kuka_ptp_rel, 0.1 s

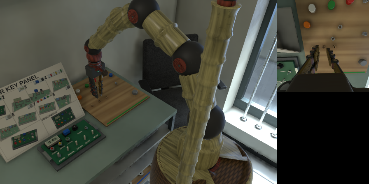R joints 1 27 28 79 1 46 -2, 669 -10 78, -1 1 -100, 0 -100 -1, 26. Torso joints 178. Base. Camera -213 612 946, 53 -57 -63, -72 -70 2

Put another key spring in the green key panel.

PTP_REL {A1 0.92, A2 1.39, A3 -0.39, A4 -1.43, A5 0.01, A6 0.42, A7 -0.92}
